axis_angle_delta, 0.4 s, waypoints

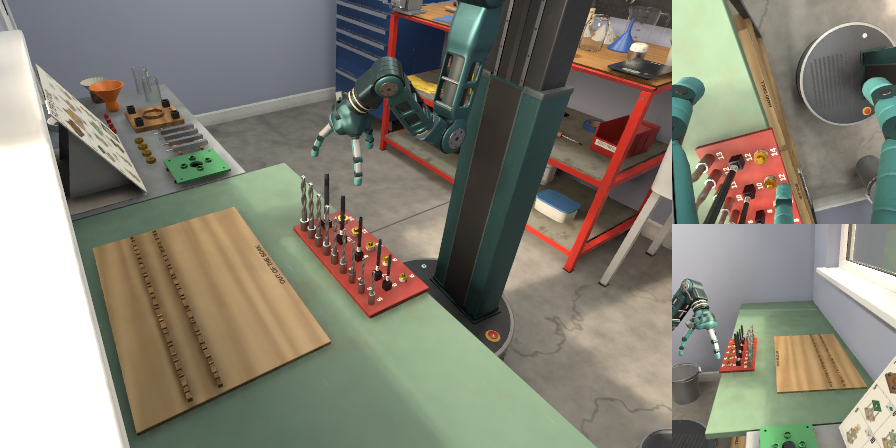R 357 -63 135, -6 -17 -98, -76 65 -7, 148, tips 0 -85 152, 73 42 152, -73 42 153. Base. Camera 835 791 657, -37 -71 -60, -89 45 1

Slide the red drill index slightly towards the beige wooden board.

position: -0.7 0.4 -4.4; rotation: 0.48 -0.87 0.02 2.1; thumb: 0.0 0.0 0.0; index: 0.0 0.0 0.0; middle: 0.1 -0.1 0.0
base: 0.0 0.0 0.0
